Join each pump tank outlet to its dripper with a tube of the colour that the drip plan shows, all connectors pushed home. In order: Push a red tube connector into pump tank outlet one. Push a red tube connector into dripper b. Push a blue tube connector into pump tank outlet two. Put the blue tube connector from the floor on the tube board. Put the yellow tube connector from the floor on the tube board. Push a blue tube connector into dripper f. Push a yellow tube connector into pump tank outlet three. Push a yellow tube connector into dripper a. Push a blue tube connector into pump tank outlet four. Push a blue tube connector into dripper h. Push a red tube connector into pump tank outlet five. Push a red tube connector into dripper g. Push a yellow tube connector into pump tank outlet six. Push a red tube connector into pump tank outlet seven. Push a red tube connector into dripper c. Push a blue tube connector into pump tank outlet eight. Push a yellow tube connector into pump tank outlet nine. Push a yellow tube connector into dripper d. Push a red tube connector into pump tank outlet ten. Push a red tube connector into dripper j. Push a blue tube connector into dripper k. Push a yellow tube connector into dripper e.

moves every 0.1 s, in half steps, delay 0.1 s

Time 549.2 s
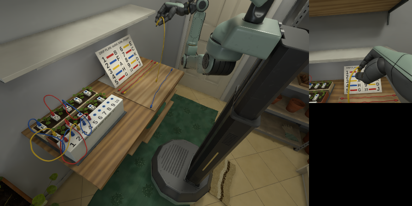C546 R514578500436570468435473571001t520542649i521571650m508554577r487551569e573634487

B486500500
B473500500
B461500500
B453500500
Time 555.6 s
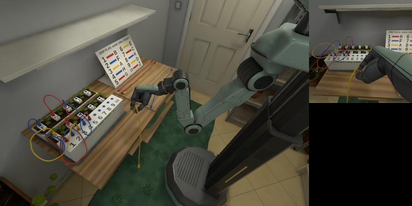C546 R485641373459583463430498571000t519543649i521570651m508554576r487551567e567674377

R403520496504506489500t502514496i502486495
R398524499t503516495i503485494
R403528504
R415534514
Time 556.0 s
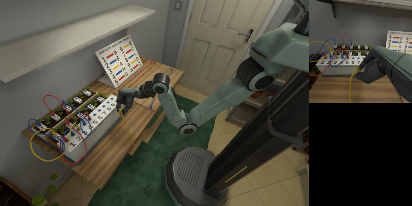C546 R465647373464587467433500574000t519543649i522570650m508554576r487551567e558668376

R433534520498500502500i502485495
R460520514
R487506507
Rt503514496i502487496
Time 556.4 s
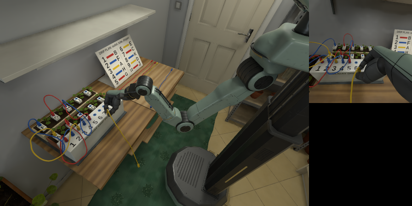C546 R452652376464587467433500574000t519543649i522570650m508554576r487551567e556667378

Rt502509497i501491497m500501500
Rt502508498i501493498
Rm500500501r500500501
Rm500499502
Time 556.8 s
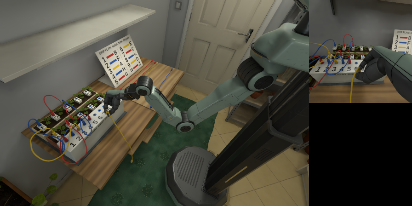C546 R453652376463587467433500574001t519542649i522570650m508554576r487551567e556667378

hold
hold
hold
hold
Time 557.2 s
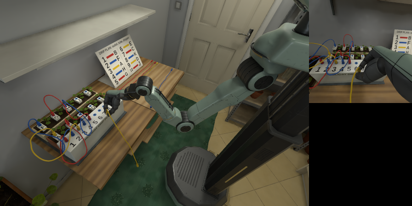C546 R453652376463587467433500574000t519542649i522571651m508553577r487551568e556667378

hold
hold
hold
hold
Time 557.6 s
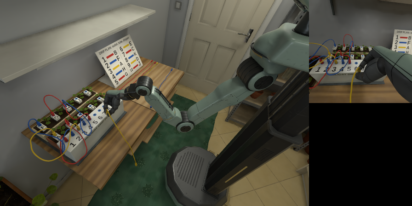C546 R453652376463587467433500574000t519542649i522571651m508553577r487551568e556667378

hold
hold
hold
hold
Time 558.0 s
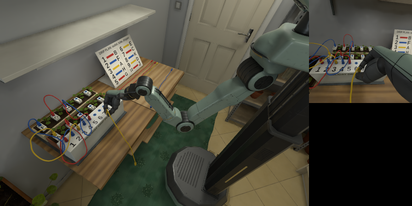C546 R453652376463587467433500574000t519542649i522571651m508553577r487551568e556667378

hold
hold
hold
hold
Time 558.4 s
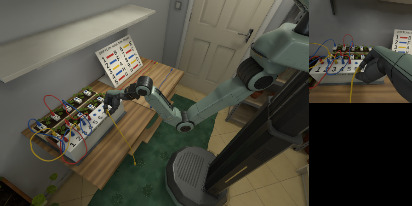C546 R453652376463587467433500574000t519542649i522571651m508553577r487551568e556667378

R472502512498500498500
R443504522496500499500
R434504528496500499500t503510497i501492498
R436504528496502499500t503511497i501490497
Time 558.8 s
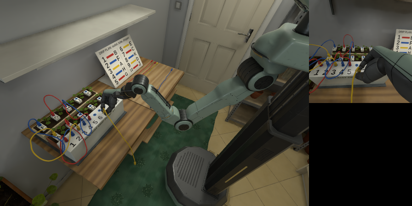C546 R445653379464586465433502574000t519542649i522571651m508553577r487551568e550663380

R440506527496502501500t502512496i501489496m500501499
R446512524496500501500t502513496i502487496r500500499
R462524516t502515495i502486495
R480534510t502516495i502485495m500500499
